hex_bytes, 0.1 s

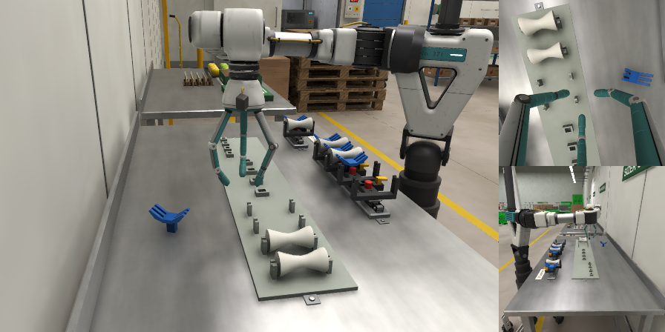R -10 330 770, -1 100 -6, -86 3 51, 58, tips 0 -35 199, 30 18 199, -31 18 199. Base. Camera 438, 1 37 93, 100 -2 0

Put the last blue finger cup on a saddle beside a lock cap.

8FD8AB83B80380A87DAA4800800800800800800800800800800800800
